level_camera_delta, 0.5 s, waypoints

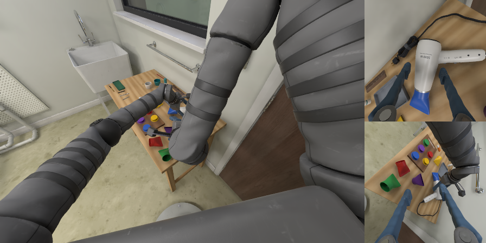R -42 435 329, -23 66 71, 7 -72 69, 80. L 24 582 609, 45 82 35, -13 44 -89, 82. Camera 643, 0 76 65, 100 0 0

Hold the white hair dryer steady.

R500500500500500500500 L463434471500500499500
